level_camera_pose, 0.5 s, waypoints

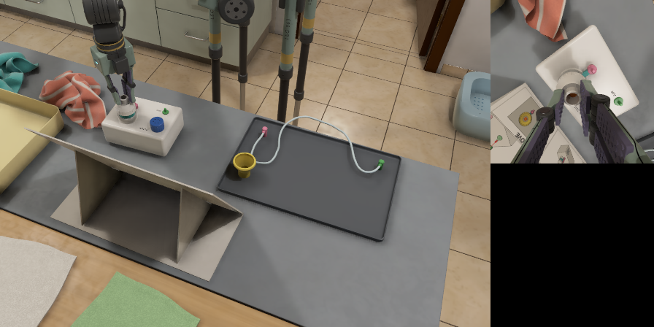R -296 786 901, 0 100 0, 80 0 59, 20. Camera 938, 1 76 65, 100 -2 0
R426696475500600500580500559020

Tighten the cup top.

R426696475500600500581500558037
